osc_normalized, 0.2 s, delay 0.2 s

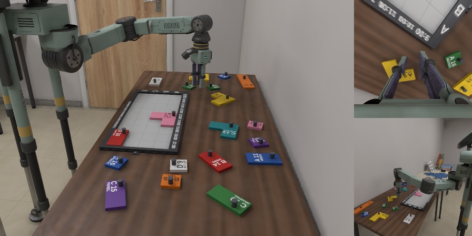R 729 192 77, 0 -1 -100, -54 84 -1, 28. Base. Camera 764 -1048 517, -9 89 -44, 99 11 1

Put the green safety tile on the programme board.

[0.108, 0.282, -0.032, -0.002, -0.005, -0.084, 0.53, 0.000, 0.000, 0.000]
